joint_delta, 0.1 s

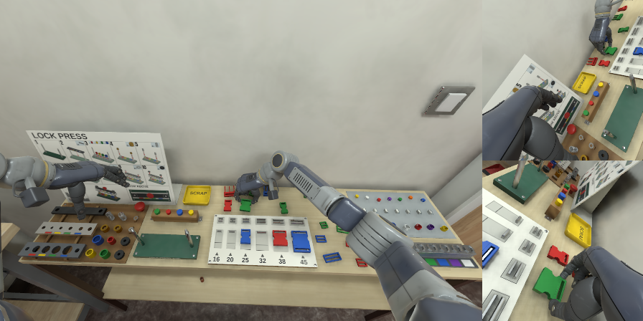R joints 10 56 -64 45 82 -62 -65, 570 7 824, 0 0 -100, 10 99 0, 21, tips 15 21 124, 15 71 125, 7 44 69, -10 40 61, -21 40 55. L joints 79 50 -45 107 71 -102 -25, 408 367 1044, 0 0 -100, -87 50 0, 96, tips 15 12 123, 21 -106 124, 4 -106 125, -13 -107 122, -28 -104 102. Torso joints 616. Base. Camera 116 5 1481, 71 3 -70, 5 -100 0

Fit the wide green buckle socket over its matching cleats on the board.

R541494489576480476541485t501514497i502487497m500500498r500500497l500500498 L500500500501500500500500 B500500500
